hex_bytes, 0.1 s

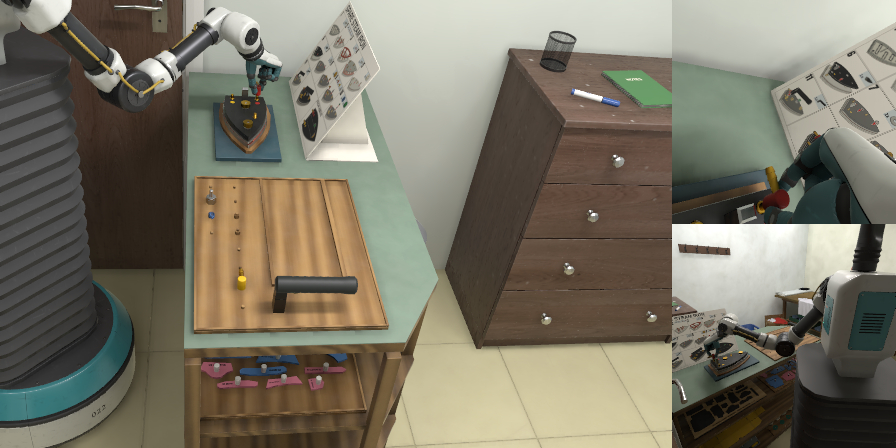R -91 889 1697, 0 100 1, 55 0 83, 4, tips 16 34 124, 16 60 125, 6 45 63, -10 42 56, -22 41 51. Base. Camera 979, 8 61 79, 99 -13 0

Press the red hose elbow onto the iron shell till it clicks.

80180180E800800800FF2800800800800800800800800800800800800800800800800800800
